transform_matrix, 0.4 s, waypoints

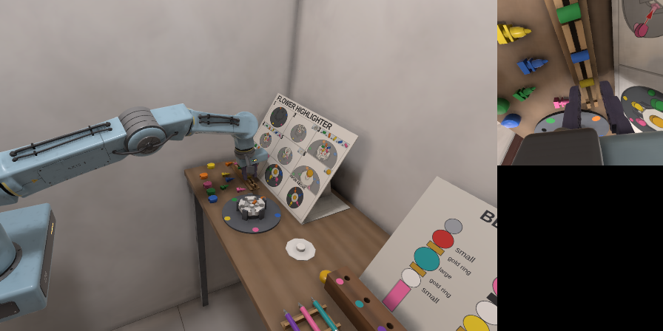R 786 122 34, 10 0 -100, 100 -2 10, 26. Base. Camera 403 -667 596, 38 77 -51, 90 -43 3
matrix: 0.021 0.995 0.096 0.786 1.000 -0.021 0.001 0.122 0.003 0.096 -0.995 0.034; gripper: 0.026
base: 0.000 0.000 0.000

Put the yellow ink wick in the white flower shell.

matrix: 0.021 0.995 0.096 0.788 1.000 -0.021 0.001 0.122 0.003 0.096 -0.995 0.032
